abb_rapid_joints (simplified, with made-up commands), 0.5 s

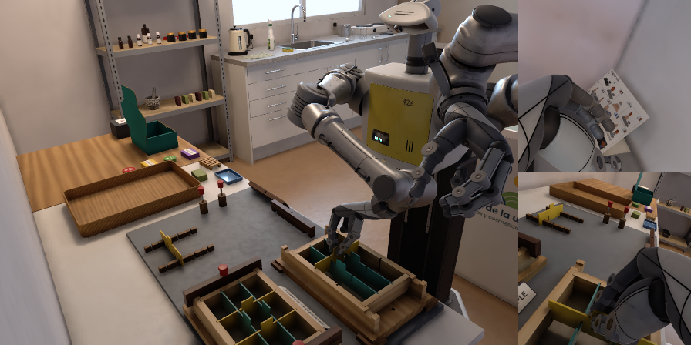R joints 105 -5 -91 62 -95 113 -1, 515 157 877, 35 -6 -94, 1 -100 7, 0, tips 17 42 134, 25 57 135, 7 57 135, -11 47 60. L joints 135 90 -118 105 -120 75 -34, 660 457 1202, 82 -6 -57, -7 -100 0, 30, tips 15 -28 134, 26 -74 135, 7 -74 135, -11 -43 71. Torso joints 619. Base. Camera 1069 687 1449, -49 -75 -43, -82 57 -6
T_ROB_R: MoveAbsJ [105.0,-5.0,-91.1,62.4,-95.2,112.9,-1.3], v10, fine, tool0;
T_ROB_R: g_MoveTo 0.0;
T_ROB_R: Set_thumb [17.2,42.2,133.9];
T_ROB_R: Set_index [25.3,57.4,135.3];
T_ROB_R: Set_middle [6.7,57.1,135.3];
T_ROB_R: Set_ring [-10.8,47.0,60.1];
T_ROB_L: MoveAbsJ [135.1,89.8,-117.6,105.1,-119.8,74.9,-34.1], v10, fine, tool0;
T_ROB_L: g_MoveTo 30.0;
T_ROB_L: Set_thumb [14.8,-27.6,134.4];
T_ROB_L: Set_index [25.7,-73.8,135.2];
T_ROB_L: Set_middle [7.0,-74.0,135.3];
T_ROB_L: Set_ring [-10.7,-43.3,71.5];
Set_torso [618.9];
Set_base [0.0,0.0,0.0];

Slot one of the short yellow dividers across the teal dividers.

T_ROB_R: MoveAbsJ [105.2,-5.7,-93.6,61.8,-93.7,110.7,-1.0], v30, fine, tool0;
T_ROB_R: Set_thumb [15.2,52.0,131.2];
T_ROB_R: Set_index [23.9,51.5,133.4];
T_ROB_R: Set_middle [6.9,54.1,134.1];
T_ROB_R: Set_ring [-10.8,47.1,60.2];
T_ROB_L: Set_thumb [15.0,-28.2,133.6];
T_ROB_L: Set_ring [-10.6,-43.3,71.6];
Set_base [0.0,0.1,0.0];
